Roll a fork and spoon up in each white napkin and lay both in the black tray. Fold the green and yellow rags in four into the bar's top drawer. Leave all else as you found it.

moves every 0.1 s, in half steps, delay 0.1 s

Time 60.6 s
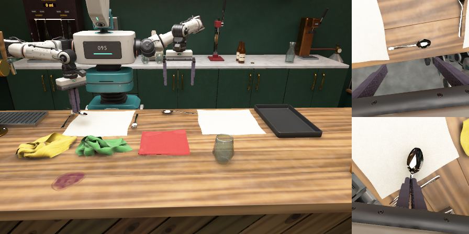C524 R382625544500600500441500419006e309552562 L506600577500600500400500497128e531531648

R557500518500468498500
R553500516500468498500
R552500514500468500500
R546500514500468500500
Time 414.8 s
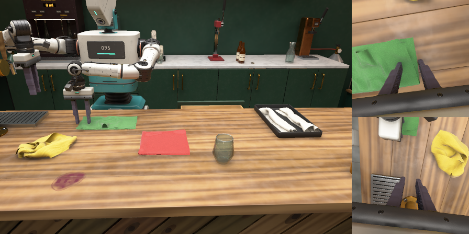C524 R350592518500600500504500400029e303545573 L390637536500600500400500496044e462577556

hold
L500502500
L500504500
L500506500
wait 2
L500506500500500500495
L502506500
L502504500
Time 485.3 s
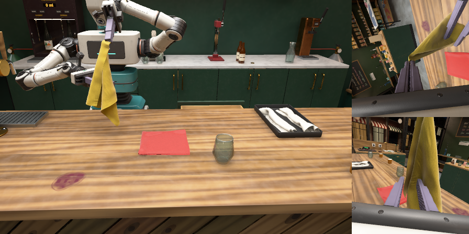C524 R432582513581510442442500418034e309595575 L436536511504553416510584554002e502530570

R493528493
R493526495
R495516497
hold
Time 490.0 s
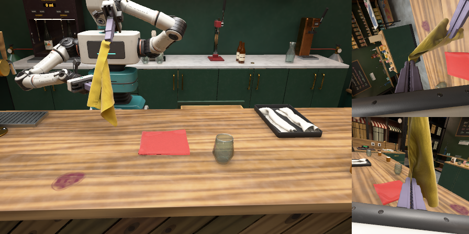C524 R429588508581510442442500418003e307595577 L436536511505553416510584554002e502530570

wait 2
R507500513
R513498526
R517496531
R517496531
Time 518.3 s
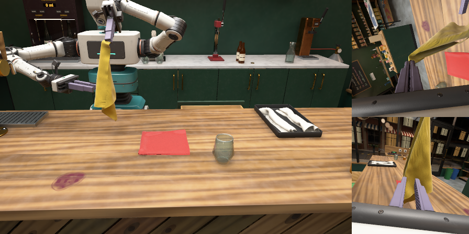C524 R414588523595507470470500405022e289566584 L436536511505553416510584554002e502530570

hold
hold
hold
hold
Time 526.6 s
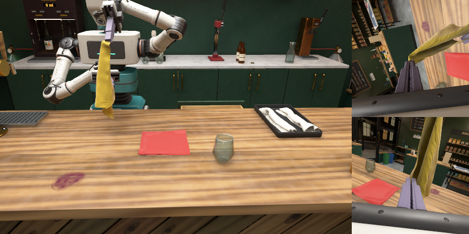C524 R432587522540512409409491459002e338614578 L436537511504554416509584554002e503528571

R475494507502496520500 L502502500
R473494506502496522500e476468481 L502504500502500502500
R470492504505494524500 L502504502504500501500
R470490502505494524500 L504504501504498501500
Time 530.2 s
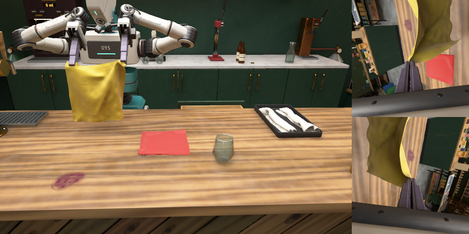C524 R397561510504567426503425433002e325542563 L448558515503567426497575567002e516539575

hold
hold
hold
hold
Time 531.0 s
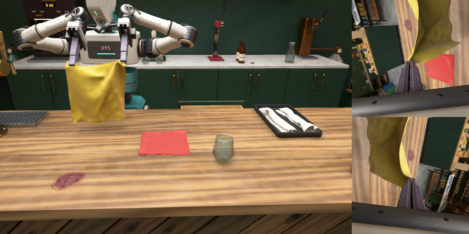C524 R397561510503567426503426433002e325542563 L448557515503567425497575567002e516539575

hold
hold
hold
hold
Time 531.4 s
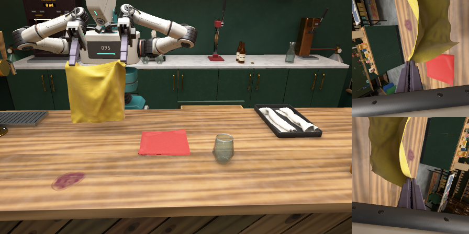C524 R397561510503567426503426433002e325542563 L448557515503567425497575567002e516539575

hold
hold
hold
hold
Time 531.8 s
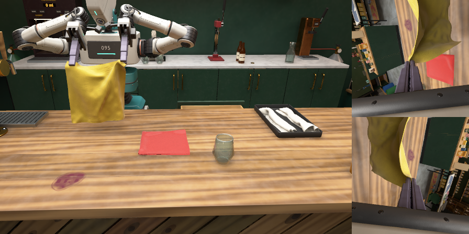C524 R397561510503567426503426433002e325542563 L448557515503567425497575567002e516539575

hold
hold
hold
hold
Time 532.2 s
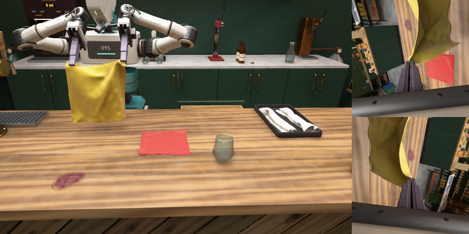C524 R397561510503567426503426433002e325542563 L448557515503567426497575567002e516539575

hold
hold
hold
hold
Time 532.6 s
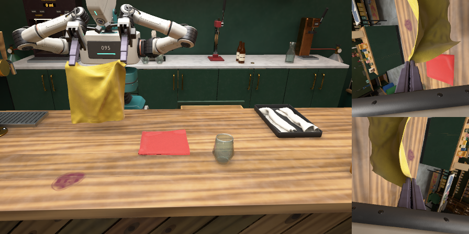C524 R397561510503567426503426433002e325542563 L448557515503567425497575567002e516539575

R498500500 L500502500501494496500
R496502501 L502502500500488490500e476472493
R494502499 L502502500500486488500e473460497
R494502499 L502502502502486487500e473458499
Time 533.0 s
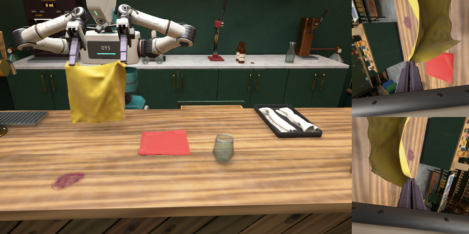C524 R397561510503567426503426433002e325542563 L449558515509566426497575566002e513536574

R496502501 L504502501502486487500e471458500
R496502501 L504502499502486487500e470458502
R496502501 L502502500502486489500e468460504
R496502499 L502500502502488489500e470464504
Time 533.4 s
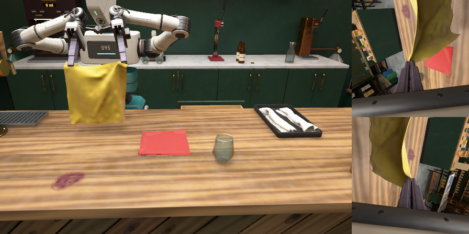C524 R396561510503567426503426433002e323542563 L449558515523565428497574567002e507527574

L502500502501494494500
R500500500 L500500500500498498500
hold
hold
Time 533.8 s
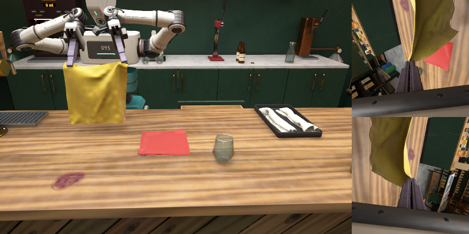C524 R395561510503567426503426433002e323543563 L449558515531564430497574567002e503522575

hold
hold
hold
hold
hold
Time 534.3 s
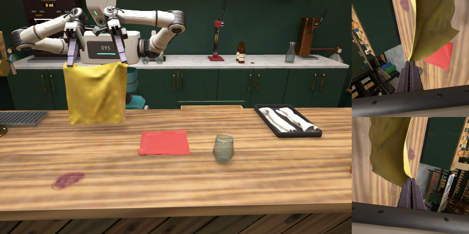C524 R395561510503567426503426433002e323543563 L449558515531564430497574567002e503522575

hold
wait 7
R500500498 L502502498
R501504484502500500500 L503506483e499492504
R499510467 L503512467502500500500e495488505
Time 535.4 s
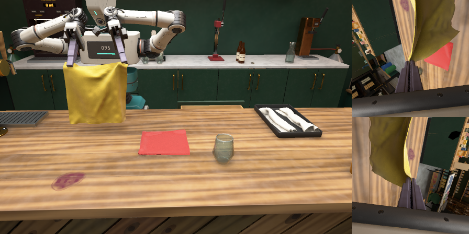C524 R395561509503567426503426433002e323543563 L450559515531564430497574567002e503522575

R499514464502500500500 L503514463504500501500e494496499
R500514469502500500500 L501516467
R502514479504500499500 L501516477502500502500
R500514488 L502516487504500499500
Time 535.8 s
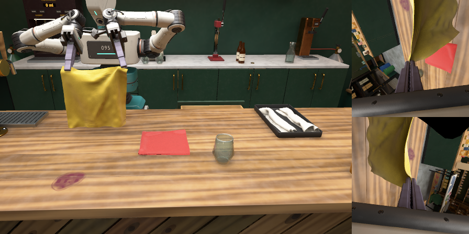C524 R395564502503569427503427431002e324544563 L450562507531566432497573569002e502522574

R499516496504500501500 L499516496506500499500
R498518502508500500500 L498518502506500501500
R501520506510500500500 L499520506509500502500
R500520508510500500500 L500520508511500502500
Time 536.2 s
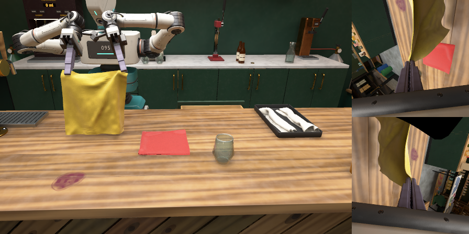C524 R395568501503572431503431428002e324546562 L450566506531569435497570572002e501523573

R500520510509500502500 L500518510510500500500
R498520513509500502500 L498520513510500500500
R498522519510500500500 L499522516510500500500
R499522525512500500500 L501522522510500500500
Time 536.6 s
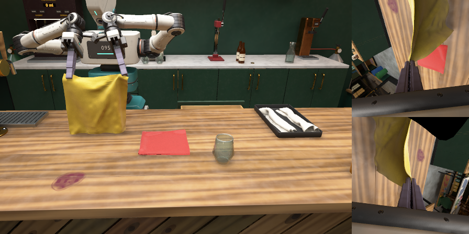C524 R395573504502577436503436423002e325547562 L450570509530574440496564577002e501525572

R499522533513500502500 L499522533513500502500
R500524541513500502500 L498522539513500502500
R499524543515500501500e491492504 L498522541513500502500e503498504
R496524542515500501500e487480509 L498522541514500499500e501496504
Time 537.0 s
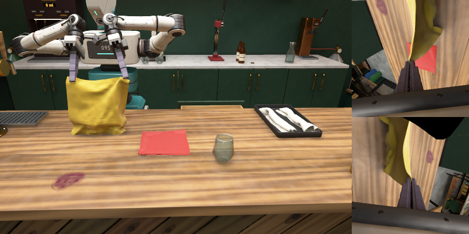C524 R395578512502582443503443418002e324549562 L450575516530579447496557582002e502526572

R498522539512500500500e489488506 L498520539512498500500e499490506
R500522539512500500500e491490506 L499522537513498502500e500484510
R497522537513500502500e491484506 L499522537513500502500e502488508
R497522537513500502500e493488506 L497522537513500502500
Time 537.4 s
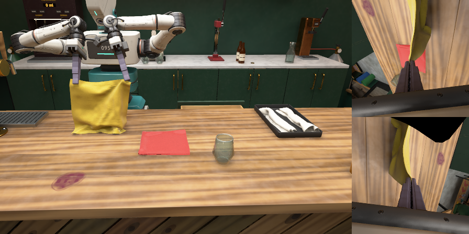C524 R394583521502587451503451413002e322546563 L450580525530584454496549587002e502524573

R500520539512500500500e494502501 L499522537512500500500
R500522539512500500500e496510499 L499522535512500500500
R497522537513500502500e495496503 L497522535513500502500
R497522537513500502500e493488506 L497522537513500502500
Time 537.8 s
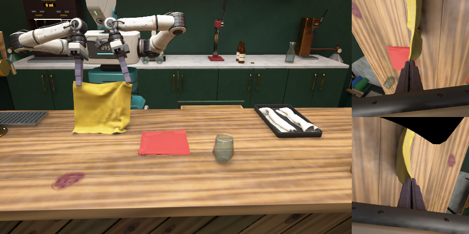C524 R394588529502591459504459409002e321545564 L449585533530588462496541591002e503524574

R499522537513500502500e495492503 L499520537513500502500
R500524539515500501500 L499522535515500501500
R500524539514500499500 L497526535515500501500
R497526537514500499500 L497526537514500499500
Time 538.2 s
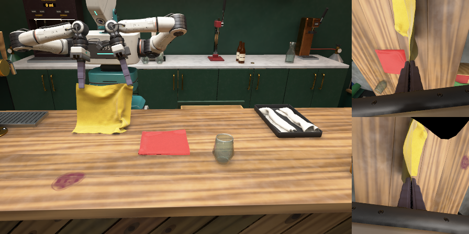C524 R394593538501595468504468405002e320544564 L449590541529591471495532595002e504525573

R497526537515500501500 L497524537514500499500
R499524537515500501500 L497524537515500501500
R500526539515500501500 L499526535515500501500
R498526539515500501500 L499526535515500501500
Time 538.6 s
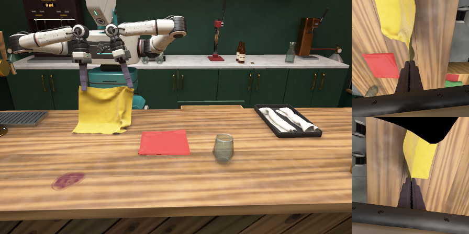C524 R394599546501598478504478403002e319547564 L448596549529594480495522597002e503528572

R497524537515500501500 L497524537513500502500
R497524537514500499500 L497524537513500502500
R499524537512500500500 L499524535512500500500e500504498
R500524539512500500500 L499524537512500500500
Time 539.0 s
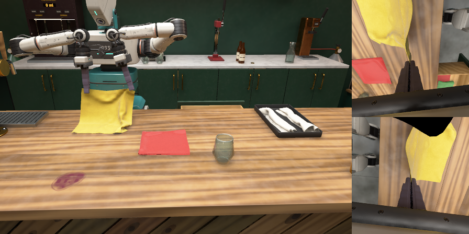C524 R393604554501599488504488401002e319551563 L448601557528595489495512599002e504530570

R498526539513500502500 L497524537513500502500
R497524537511500502500e498510498 L497526535513500502500
R499524537512500500500e498508500 L499526535510500500500
R499524535512500500500 L499522535510500500500
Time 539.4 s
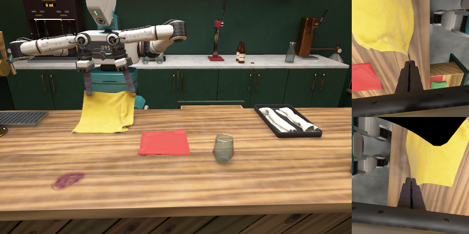C524 R393610563500600496504496400002e319554563 L448607565528596498496504600002e504532569

R499514523 L499514523
hold
hold
hold
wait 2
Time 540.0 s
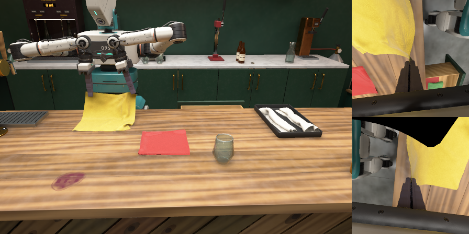C524 R393612567500600500504500400002e318556563 L447609569528596501496500600002e503534568

hold
R498504511504500501500 L500502510506500501500
R498508521510498500500 L500504520510500500500
R497508523512498500500 L499506523512500500500
R497506523511500502500 L498506521513500502500
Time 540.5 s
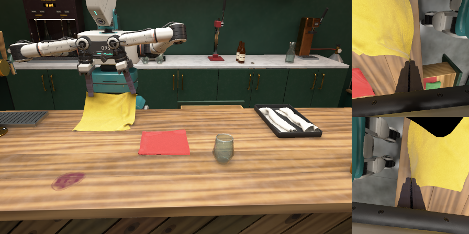C524 R392613570500600505505505400002e318557563 L447610572528596506496495600002e503535568

R498506521509500502500 L500506518511500502500
R501506516508500500500 L501506516508500500500
R499504515508500500500 L499504515506500501500
R498504513508500500500 L498504513506500501500
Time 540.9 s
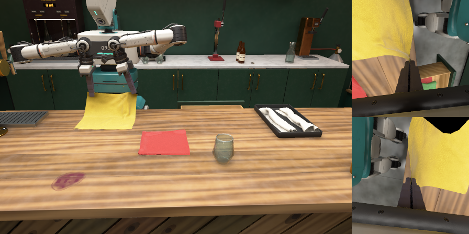C524 R392615574499599511505511401002e318558563 L447611576527596513496488599002e504537568

hold
hold
hold
hold
R498492480 L500494480
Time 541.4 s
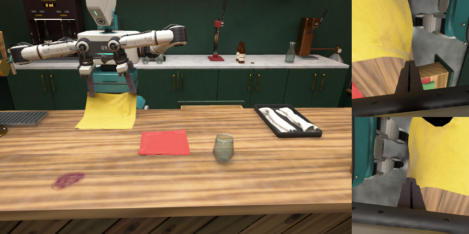C524 R392615575499599514505514401002e318559563 L447611577526595515496486599002e504537567

R496486460 L498488460502498498500
R495488454 L498488451
R495494456 L499492453
R497498458 L499498455e493498497
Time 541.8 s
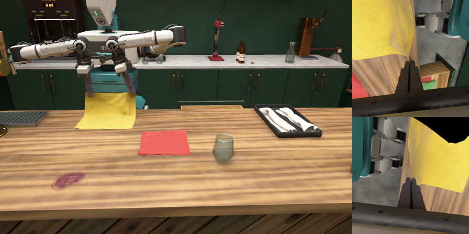C524 R391613568499599515505515401002e318559563 L447609570527595516495485599002e503538567

R498502460502500500500 L499502457500502500500
R498504462 L499504457502502500500
R498506462502500500500 L500506459502500500500
R498506462502500500500 L500508459502500502500
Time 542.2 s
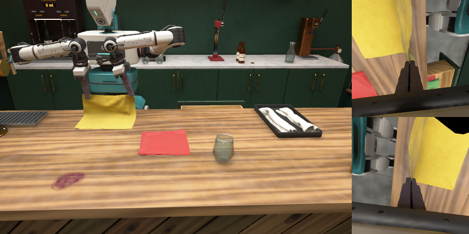C524 R391613559499599516505516401002e318559563 L447609560528595517495484599002e501538565

R499508464502500502500 L500510459502500502500
R499510464504500501500 L502512459504500499500
R499512464506500499500 L502514459506500499500
R497516464506500499500 L499518457506500501500
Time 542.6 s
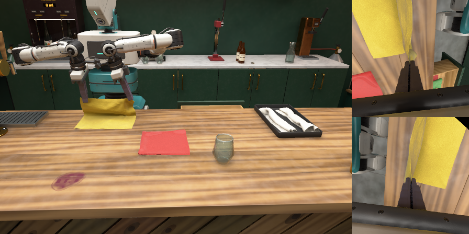C524 R390615551499598518505518402002e321560562 L447612551527594519495481598002e499541563

R497520464504500501500 L497522458504500501500e482510489
R499520465504500501500 L500524459504500501500
R499520467504500501500 L500524461504500501500
R499522467506500501500 L499526464506500501500
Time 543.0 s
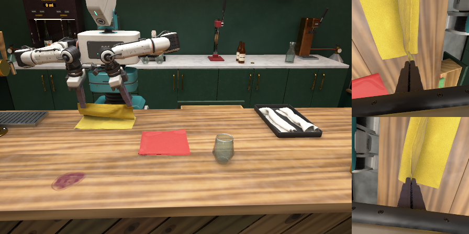C524 R390619543499597523505523403002e324563561 L447616542527593524495477597002e494544561

R498524470506500501500 L501526463506500499500
R498524470506500501500 L501528465506500499500
R498524472506500501500 L499526467506500501500
R499524476508500500500 L500526471506502501500
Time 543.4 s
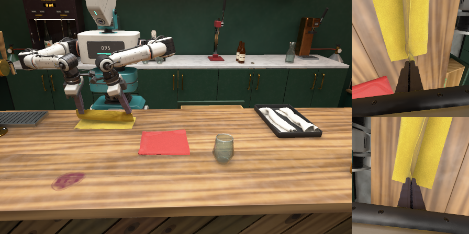C524 R389624536498596528505528404002e329565559 L447622534527592529495471596002e489550558

R499522478506500499500 L501526473506502501500
R500520480504500499500e520500496 L499524478504500501500
R501518484504500501500 L500522482504500501500
R501516485504500501500 L501520484504500499500
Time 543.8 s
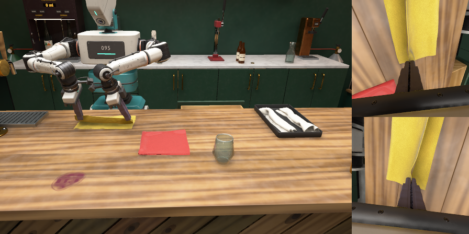C524 R389629531499594533505533406002e334567558 L447628528526590534495466594002e483555556

R500516488504500499500 L499520486504500499500
R498516490504500499500 L500518488504500501500
R498514492504500501500 L500516490
R501508496 L501510496502500500500
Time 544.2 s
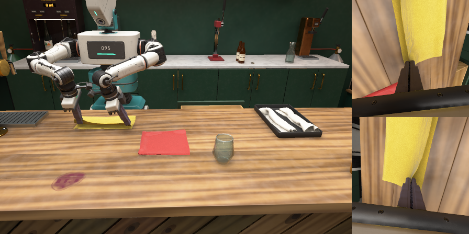C524 R389632528499593536505536407002e338568558 L447632524526589537495463593002e478558555

hold
hold
R500500500500500500518 L500500500500500500518
R500500500
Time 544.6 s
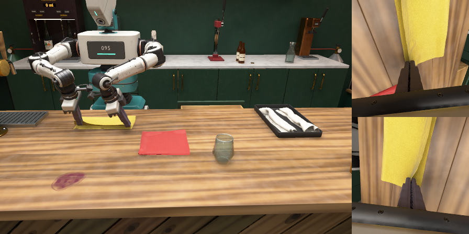C524 R389633527498593537505537407002e340569558 L447633524526589538495462592002e477559555

hold
hold
hold
hold
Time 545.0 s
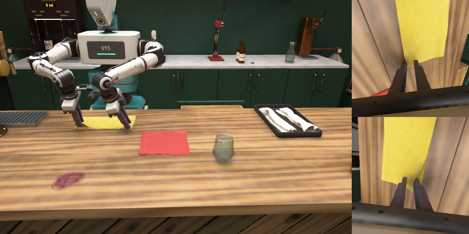C524 R389633527498593537505537407020e340569558 L447633524526589538495462592020e477560555

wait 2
R500500490498500498500 L498498492498500500500
R502498479496500499500 L499496484495500503500
R501498475496502501500 L498494482495500503500
R501498475494502501500 L501492484495498503500e500488500
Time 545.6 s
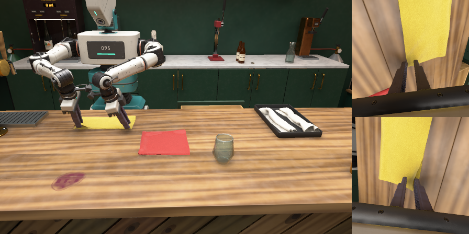C524 R390633524499593536505536407020e341569558 L447633522525590536496464593020e477559555

R499494474490500500500 L501490484491496504500
R499488474487500498503 L503486485487494505503
R499484478487500498500 L504484489487494507500
R496480482485500499504 L505482493485492507505
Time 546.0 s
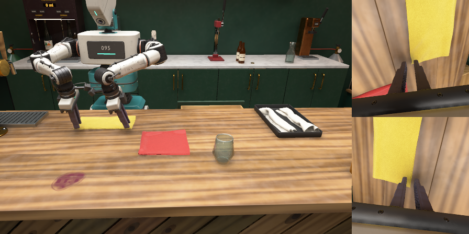C524 R389631519499596529504529404020e342567557 L447630518521593529494471596020e480556555

R490476492486500501500 L504484499485482507500
R486470501488500500506 L503484504485474507503
R479464506487500498500 L504486509487470507500
R472460512487500498500 L507486515487468507503
